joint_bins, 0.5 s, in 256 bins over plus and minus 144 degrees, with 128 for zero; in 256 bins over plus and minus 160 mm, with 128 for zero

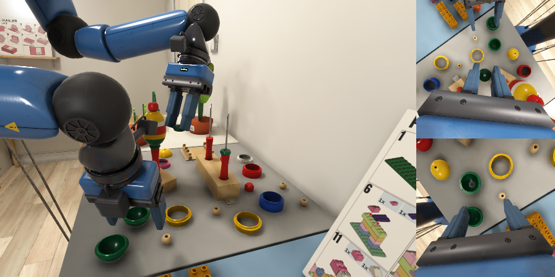R joints 13 -18 105 22 -83 98, 343 -192 74, 15 35 -93, 92 -39 0, 71. L joints -27 21 83 25 -110 79, 439 -72 201, -30 -30 -91, -70 71 0, 26. Torso joints 830. Base. Camera 347 -536 339, 31 89 -34, 95 -31 4

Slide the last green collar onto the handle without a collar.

124 124 128 122 132 132 193 139 128 134 129 129 145 0 128 128 128 128
